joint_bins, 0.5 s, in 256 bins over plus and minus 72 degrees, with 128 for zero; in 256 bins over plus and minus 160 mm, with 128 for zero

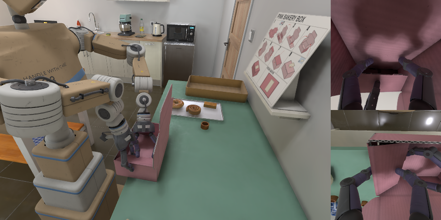R joints 89 13 -100 97 -76 -18 84, 422 -117 65, 26 3 -96, 2 100 3, 48, tips 0 -35 146, 0 30 145. L joints 81 7 -111 76 -31 -1 -7, 437 -41 18, 15 -55 -82, 97 26 0, 59, tips 0 38 146, 0 -37 146. Torso joints 560. Base. Camera 605 -557 573, -14 84 -52, 98 18 2

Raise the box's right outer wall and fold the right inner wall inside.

128 124 120 124 132 127 128 45 128 135 127 128 120 126 128 128 128 127 128 128 128 148 128 129 128 128 127 128 129 128 128 128
